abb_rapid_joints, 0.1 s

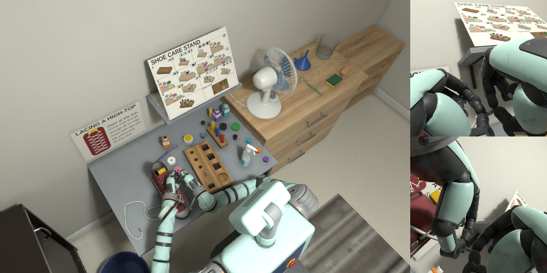R joints 45 17 -61 104 -23 -96 103, 551 4 161, 84 -8 -54, 54 4 84, 0, tips 15 31 90, 16 44 92, 5 37 57. L joints 30 29 -31 107 30 -22 52, 556 18 154, 35 -77 -53, -77 8 -63, 0, tips 15 -31 91, 17 -44 92, 5 -37 55. Torso joints 233. Base. Camera -18 365 1505, 42 -36 -83, -62 -78 3
T_ROB_R: MoveAbsJ [45.3,17.4,-61.2,104.5,-22.9,-96.5,103.4], vmax, fine, tool0;
T_ROB_R: g_MoveTo 0.0;
T_ROB_R: Set_thumb [14.8,31.0,90.3];
T_ROB_R: Set_index [15.9,43.8,91.8];
T_ROB_R: Set_middle [5.5,36.9,57.4];
T_ROB_L: MoveAbsJ [30.0,29.3,-31.4,106.5,29.7,-21.9,52.5], vmax, fine, tool0;
T_ROB_L: g_MoveTo 0.0;
T_ROB_L: Set_thumb [14.9,-31.5,90.7];
T_ROB_L: Set_index [16.7,-44.0,92.0];
T_ROB_L: Set_middle [5.5,-37.2,55.1];
Set_torso [233.1];
Set_base [0.0,0.0,0.0];

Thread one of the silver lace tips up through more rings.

T_ROB_R: g_MoveTo 1.2;
T_ROB_R: Set_thumb [14.8,27.4,90.3];
T_ROB_R: Set_index [15.9,47.4,91.8];
T_ROB_R: Set_middle [5.4,36.9,57.3];
T_ROB_L: Set_thumb [15.4,-35.1,88.2];
T_ROB_L: Set_index [17.1,-39.2,89.3];
T_ROB_L: Set_middle [5.5,-37.2,55.0];
